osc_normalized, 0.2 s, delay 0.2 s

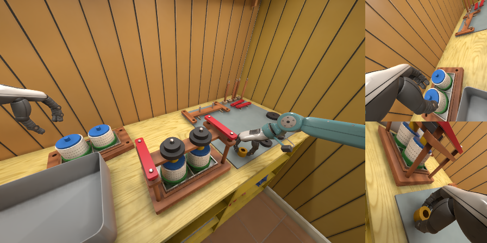R 524 -344 32, 0 0 -100, 62 78 0, 33, tips 15 22 125, 21 70 126, 4 70 126. L 540 351 254, 1 0 -100, -99 13 -1, 44, tips 15 -18 124, 21 -77 125, 4 -77 125. Base. Head -8 36. Camera 188 -12 478, 80 -11 -59, -14 -99 0

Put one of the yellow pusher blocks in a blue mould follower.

[0.000, 0.000, 0.000, 0.000, 0.000, 0.000, 0.65, 0.003, 0.050, -0.010, 0.000, -0.028, -0.003, 0.000, 0.008, -0.002, 0.000, 0.000, 0.000, 0.000, 0.000, 0.000, 0.08, 0.000, 0.000, 0.000, 0.000, 0.000, 0.000, 0.000, 0.000, 0.000, 0.000, 0.000, 0.000, 0.000, 0.000]
